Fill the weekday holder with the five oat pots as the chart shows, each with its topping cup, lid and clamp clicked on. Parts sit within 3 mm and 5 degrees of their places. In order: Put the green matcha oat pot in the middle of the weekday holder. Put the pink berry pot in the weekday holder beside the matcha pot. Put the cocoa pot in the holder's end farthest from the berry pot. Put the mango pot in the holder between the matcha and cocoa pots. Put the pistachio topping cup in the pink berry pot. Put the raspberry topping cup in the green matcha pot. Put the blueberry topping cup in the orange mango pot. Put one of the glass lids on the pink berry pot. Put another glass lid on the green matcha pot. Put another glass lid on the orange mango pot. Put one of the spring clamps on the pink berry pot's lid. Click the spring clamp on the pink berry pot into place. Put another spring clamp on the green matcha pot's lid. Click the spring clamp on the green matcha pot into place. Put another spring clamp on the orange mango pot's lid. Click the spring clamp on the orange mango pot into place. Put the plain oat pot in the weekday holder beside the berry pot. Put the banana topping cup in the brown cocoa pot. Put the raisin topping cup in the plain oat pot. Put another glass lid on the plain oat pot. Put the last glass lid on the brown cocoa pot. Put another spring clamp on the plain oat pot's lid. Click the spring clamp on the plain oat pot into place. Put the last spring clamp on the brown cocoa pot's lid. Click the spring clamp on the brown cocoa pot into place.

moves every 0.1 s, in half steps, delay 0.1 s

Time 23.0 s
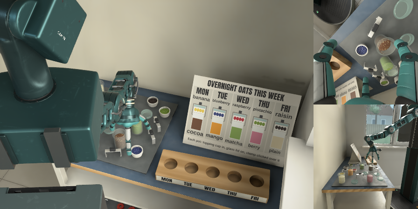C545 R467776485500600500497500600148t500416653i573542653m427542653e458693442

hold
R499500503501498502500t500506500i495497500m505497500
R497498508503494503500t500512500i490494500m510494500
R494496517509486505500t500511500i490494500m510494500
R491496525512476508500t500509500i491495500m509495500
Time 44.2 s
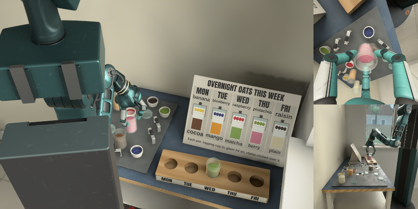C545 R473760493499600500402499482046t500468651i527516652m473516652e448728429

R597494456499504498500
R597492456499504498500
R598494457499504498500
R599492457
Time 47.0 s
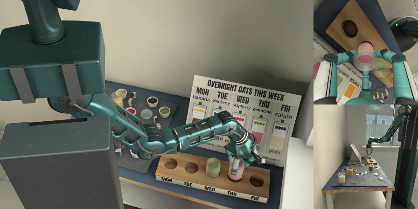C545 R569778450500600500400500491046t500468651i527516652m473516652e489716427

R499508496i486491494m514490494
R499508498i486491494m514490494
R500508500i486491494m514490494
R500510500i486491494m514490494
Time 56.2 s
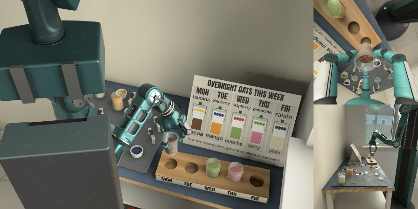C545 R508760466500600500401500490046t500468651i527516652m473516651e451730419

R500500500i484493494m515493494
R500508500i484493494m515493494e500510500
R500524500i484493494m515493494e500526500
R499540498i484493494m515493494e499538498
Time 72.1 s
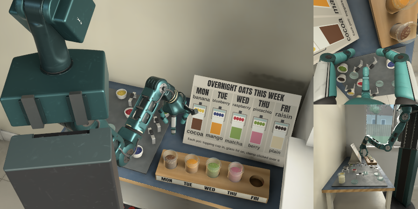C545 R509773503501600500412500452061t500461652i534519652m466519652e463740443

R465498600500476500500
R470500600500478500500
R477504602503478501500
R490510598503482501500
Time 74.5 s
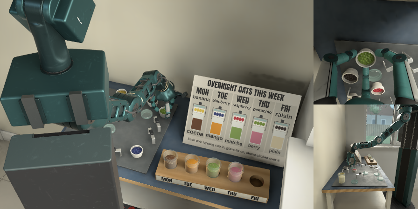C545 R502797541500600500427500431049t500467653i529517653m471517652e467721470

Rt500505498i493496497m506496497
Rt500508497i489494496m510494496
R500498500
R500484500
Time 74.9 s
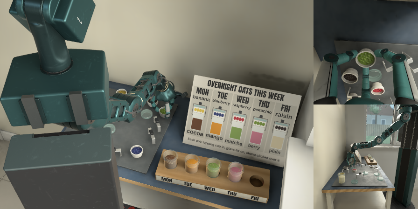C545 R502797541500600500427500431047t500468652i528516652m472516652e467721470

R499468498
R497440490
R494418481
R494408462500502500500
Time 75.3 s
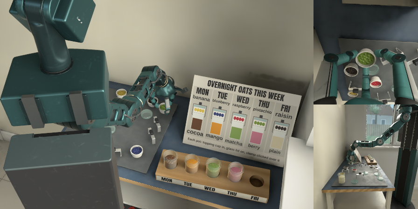C545 R502785539500600500427501431047t500468652i528516652m472516652e465726465

R496410442500504500500
R505424425498508501500
R517440412498512501500
R532458405499514503500
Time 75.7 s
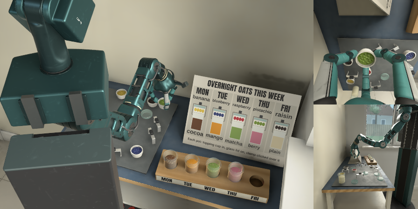C545 R503769524501600501424501435047t500468652i528516652m472516652e464733455

R546472403498516501500
R558486407498520501500
R567494410498522501500
R572502413498524501500
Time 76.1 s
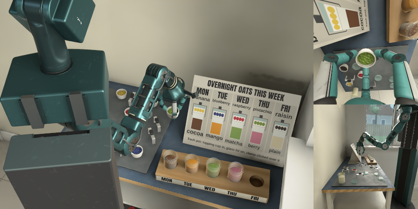C545 R514765504500600501415501447047t500468652i528516652m472516652e467738445

R576508416498524501500
R577510420498524501500
R578512424498524501500
R578514424497524499500
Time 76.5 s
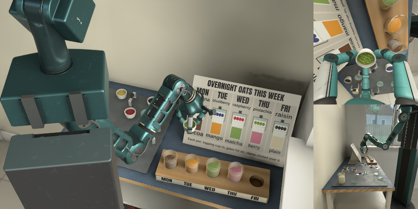C545 R531767486499600501407500463047t500468652i528516652m472516652e473739439

R580512423499524498500
R580512423499522498500
R578512424499520498500
R578512424499518498500
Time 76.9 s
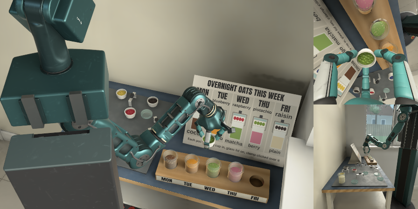C545 R548770470500600500402500479047t500468652i528516652m472516652e480738433

R578512424499516498500
R575512427500514500500
R569510433500510500500
R550508452499506498500
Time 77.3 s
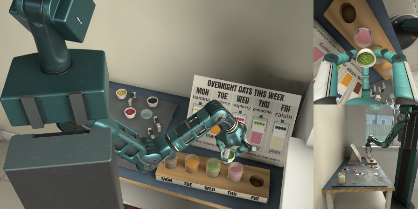C545 R564772454499600501401499489047t500468652i528516652m472516652e489734429

R530508471
R513504487
hold
hold
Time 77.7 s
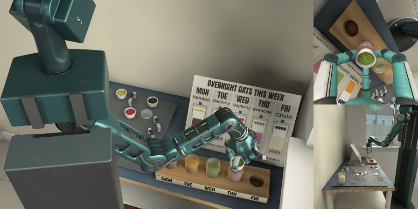C545 R569773450500600500401500490047t500468652i528516652m472516652e491733427

hold
hold
R500504500
R500508500
R500510500i491493497m508494497
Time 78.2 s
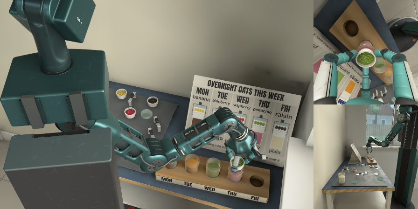C545 R569774450500600500401500490047t500468652i528516652m472516652e490733427

R500510500i491493497m508494497
R500508500i491493497m508494497
R500508500i491493497m508494497
R500510500i491493497m508494497
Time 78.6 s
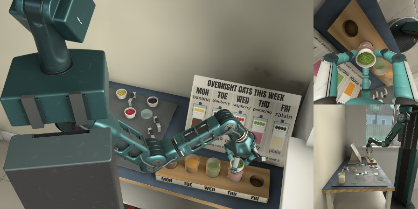C545 R569776450500600500401500490047t500468652i528516652m472516652e490733427

R497510499i491493497m508494497
R498510501i491493497m508494497
R500508500i491493497m508494497
R500508500i491493497m508493497
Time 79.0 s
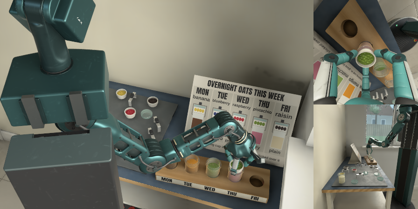C545 R568778450500600500401500490047t500468652i528516652m472516652e490734427

R500508500i491493497m508493497
R500506500i491493497m508493497
Ri491493497m508493497
Ri491493497m508493497
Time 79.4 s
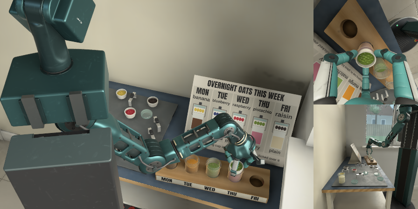C545 R568780450500600500401500490048t500468652i528516652m472516652e489734427

Ri491493497m508493497
Rt500506499i493494498m506495498
Rt500502499i498498499m502498499
R500500500t500499500i501500500m499500500
Rt500499500i501501500m499501500
R500496500t500498500i501501500m498501500
R497486503t500498500i502501500m498501500
R490474509t500496500i503502500m497502500
R470462525t500498500m498501500
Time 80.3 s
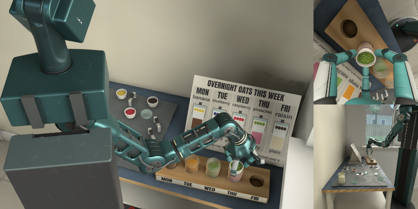C545 R568778451500600500401500490053t500465652i530518652m470517652e489734427

R449458542t500498500i502501500m498501500
R433466558500498500500t500498500i502501500m498501500
R423480565t500497500i502501500
R417490569499496503500m498501500
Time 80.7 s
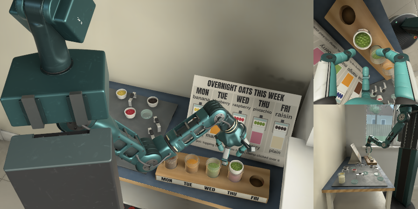C545 R557770461501600500401501489059t500462652i533519652m467519652e482737431

R418496571499494503500
R418500571501494502500
R417502569500494500500
R417506569500494500500
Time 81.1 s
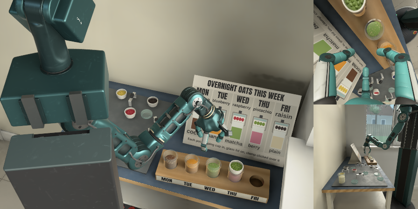C545 R539769476501600500401501485062t500460652i534520652m466520652e473740436

R418508571501492502500
R417510569501492502500
R419510569501492502500
R419508569501492502500
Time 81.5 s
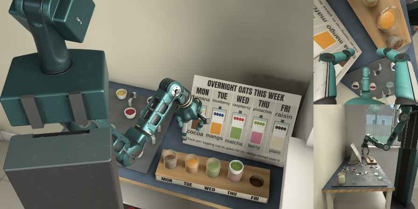C545 R521771491501600500402501480062t500460652i534520652m466520652e465740440

R420508570500492500500
R418510571500492500500
R417510569501492502500
R417510569501492502500
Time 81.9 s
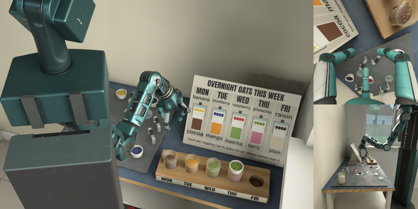C545 R503773506501600500403501474062t500460652i534520652m466520652e459739446

R419508569500494500500
R419508569500494500500
R418508571501494502500
R419510569501496502500
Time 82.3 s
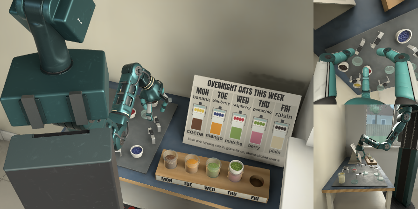C545 R486775521501600499405501469062t500460652i534520652m466520652e453735455

R419510569503496501500
R423510565502496499500
R429508559
R449506544
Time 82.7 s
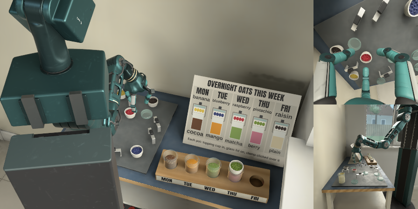C545 R468777535501600500406501467062t500460652i534520652m466520652e447728466

R469504527
R485502511
hold
R502500499
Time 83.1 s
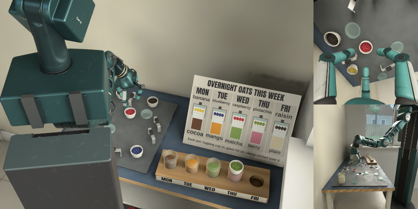C545 R462778541501600500406501467062t500460652i534520652m466520652e445726469

hold
hold
hold
R500510500
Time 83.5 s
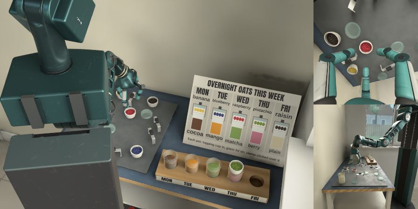C545 R463778541501600500406501467062t500460652i534520652m466520652e445726469

R500522500
R500540500
R502554499501498502500
R502562499
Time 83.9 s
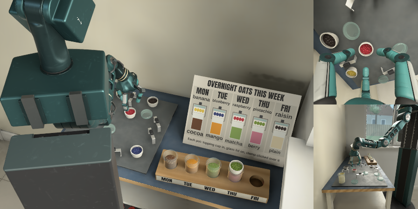C545 R463786541500600500406500466062t500460652i534520652m466520652e445726469

R500560500t500502500i498499500m502499500
R500546500500500500500t500507500i496498500m506496500
R499530498t500509500m508495500
Rt500504500i496498500m503498500
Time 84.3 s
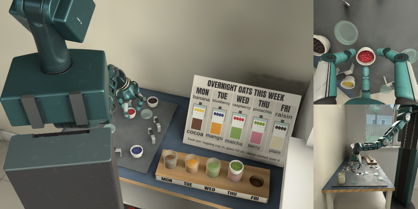C545 R463796540500600500406499466052t500466652i531518652m471517652e445725470

R500504500t500503500i496498500m503498500
Rt500499500i496498500m499501500
R500500500t500502499i498499499m503498499
Rt500505499i494496498m507496498
Rt500509497i490494496m512493496
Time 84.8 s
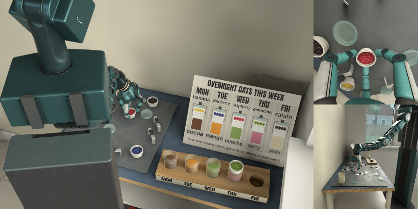C545 R463797540500600500406500466049t500468652i529517652m472516652e445725470

R500498500t500508498m511494497
R503488497
R508474491
R524458477
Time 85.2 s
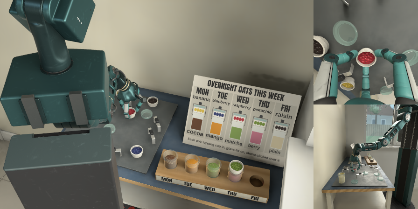C545 R463795540500600500406500466047t500469652i529517652m473516652e446726468

R541448459500502500500
R555450444
R565458435498504501500
R570466431498504501500
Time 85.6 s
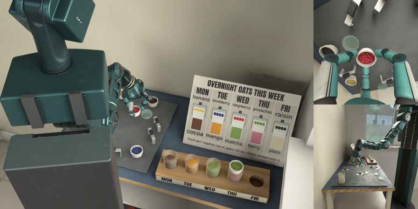C545 R473785531500600500406500467047t500469652i529517652m473516652e450734458

R574472429500506500500
R573478428499506498500
R573480428497508499500
R573480428498508501500
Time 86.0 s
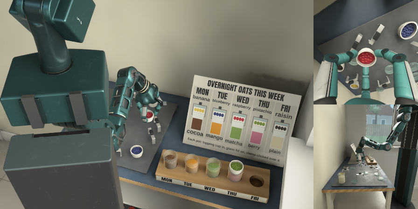C545 R488779515500600500404500471047t500469652i529517652m473516652e455739447

R573482428500508500500
R573486428499508498500
R573486428497510499500
R575486427497510499500
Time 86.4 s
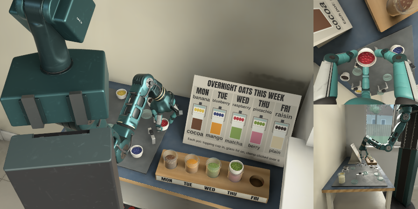C545 R504775499500600500403500477047t500469652i529517652m473516652e460742440

R575486427500508500500
R572486426500508500500
R572486426499508498500
R575488427499508498500
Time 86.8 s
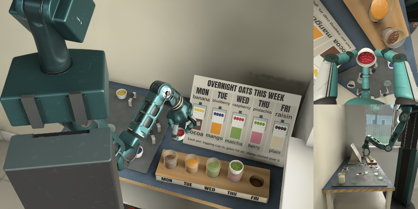C545 R520772483499600500401499484047t500469652i529517652m473516652e465743434

R575490427499508498500
R573492428500506500500
R573494428500506500500
R570500431
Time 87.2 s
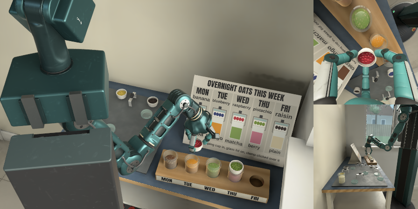C545 R536771467499600500401500489047t500469652i529517652m473516652e472742430

R562506438
R543510457499502498500i491495497m510493496
R524514475
hold
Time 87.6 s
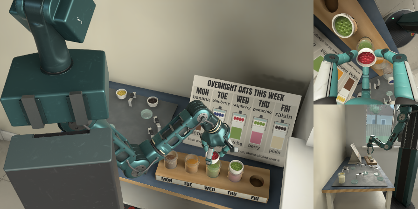C545 R548772456500600500400500491047t500469652i529517652m473516652e476741427

hold
R500500500m509493496
Rm509493496
R500500500m509493496
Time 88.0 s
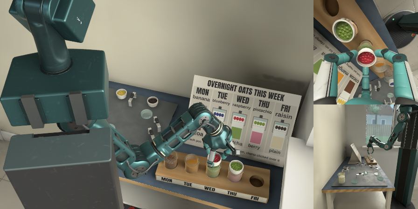C545 R548773455500600500400500491047t500469652i529517652m473516652e476741427

R499502503m509493497
R499506503m509493497
R501510502m509493497
R500510500m510493496
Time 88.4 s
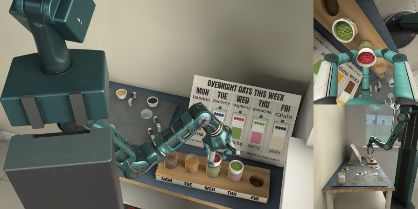C545 R548774456500600500400500491047t500469652i529517652m473516652e476741427

R500510500m510493496
R500510500m510493496
R500510500m509493497
R498510501m509493497
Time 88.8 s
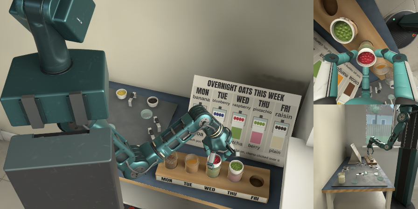C545 R548776456500600500400500491047t500469652i529517652m473516652e475741426

R500510500m509493497
R500510500m510493496
R500508500m510493496
R500508500m509493496
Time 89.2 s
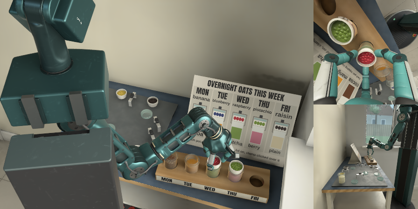C545 R548779456500600500400500491047t500469652i529517652m473516652e474741426

R500506500m509493497
Rm509493497
Rm509493497
Rm509493497
Rt500505498i493496498m507494497
Rt500502499i498499499m502498499
R500500500t500499500i501500500m499500500
Rt500499500i501501500m499501500
R498496501t500498500i501501500m499501500
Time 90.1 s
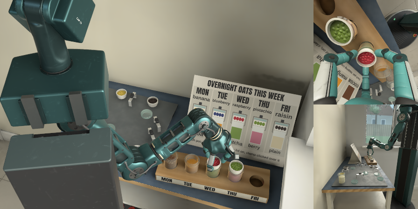C545 R548779456500600500400500491050t500468652i530517652m472516652e474741426

R494486502t500498500i502501500m498501500
R487476504t500496500i503502500m497502500
R463468514t500497500i502501500
R435468526t500497500m497502500
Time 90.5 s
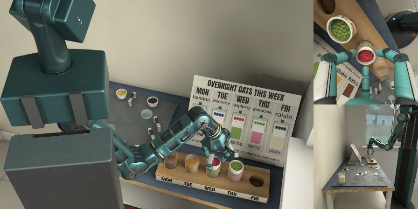C545 R546776456500600500400500491056t500464652i532519652m469518652e473742426

R414478533498498501500t500497500i501501500
R404490536m498501501
R401498537i501501501
R401504537501498502500t500499501
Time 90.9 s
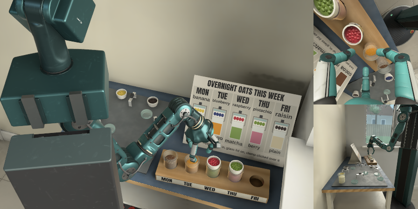C545 R528772463501600499401501490061t500461652i533519652m466519652e462745426

R401510537
R401512537501498502500
R399512537
R401512537499498503500
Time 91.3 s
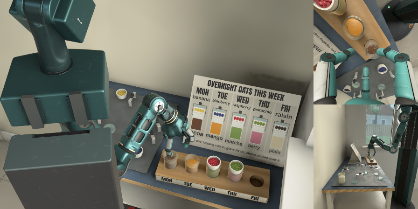C545 R506773471501600500401501489062t500460653i534520653m466520653e452747423

R401514537499498503500
R403514538501498502500
R408514534501498502500
R418512531
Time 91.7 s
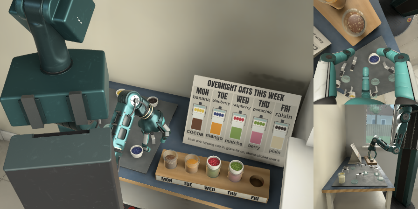C545 R485776479501600500401501487062t500460653i534520653m466520653e447748421

R440510524
R463506514
R483504506
R494502502
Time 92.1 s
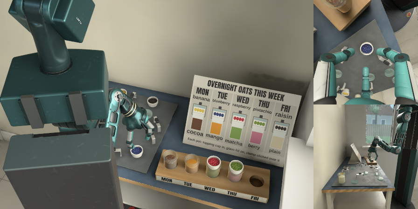C545 R473778484500600499401500487062t500460653i534520653m466520653e446748422

hold
hold
R500510500
R500522500
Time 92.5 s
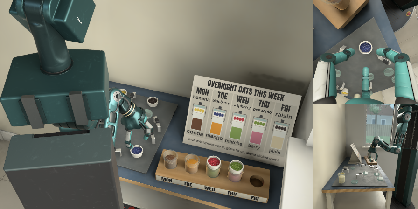C545 R473778484500600500401500487062t500460653i534520653m466520653e446748422

R502540499
R503554501
R500560500
R500560500t500504500i497498500m503498500
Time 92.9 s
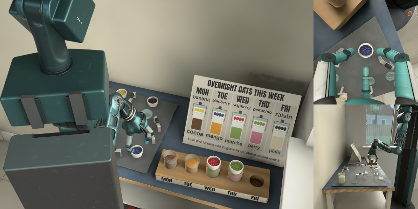C545 R473788484500600499401500487062t500460653i534520653m466520653e446748419

R500546500t500506500i495497500m505497500
R500528500t500506500
R500514500t500506500i495497500m505497500
Rt500503499i497498499m503498499
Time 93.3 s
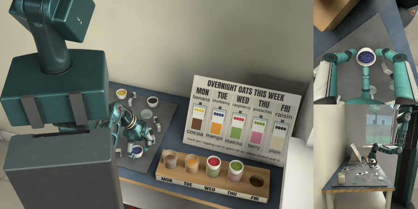C545 R473797484500600499401500487051t500466653i530517653m470517653e445748417

Rt500505498i493496497m507496497
Rt500508497i489493496m511494496
Rt500509497i489493496m511494496
hold
R500496500t500508498
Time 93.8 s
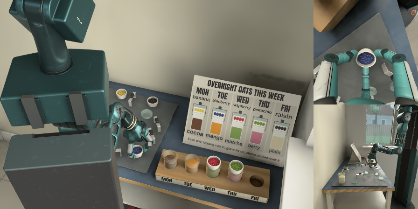C545 R473797484500600500401500487047t500469652i528516652m472516652e445748417

R500484500
R502470499
R513444494
R526422489
